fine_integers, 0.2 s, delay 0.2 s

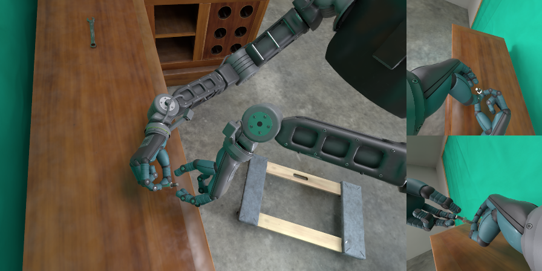R 735 -96 1055, 26 87 -42, 82 3 58, 0, tips 18 36 106, 19 50 107, 6 45 63, -10 43 56. L 692 -73 1094, 57 -60 -56, -34 -80 50, 29, tips 15 -25 124, 24 -69 125, 7 -69 125, -10 -40 66. Base. Camera 827 66 1629, -40 -33 -85, -78 62 13
73540,-9581,105547,-13350,-20029,-14808,0,1760,3550,10562,1949,5050,10697,645,4461,6258,-1005,4307,5612,69195,-7293,109432,23274,-1844,9240,2928,1512,-2464,12448,2361,-6882,12535,652,-6903,12513,-1012,-4002,6641,0,0,0

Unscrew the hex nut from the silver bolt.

73580,-9617,105568,-13350,-20030,-14805,0,2205,5375,9551,2443,3062,8815,640,4415,6284,-1004,4314,5614,70818,-8538,108056,23263,-1818,9232,2949,1506,-2440,12452,2371,-6850,12543,679,-6910,12544,-1014,-4001,6650,-8,5,-1
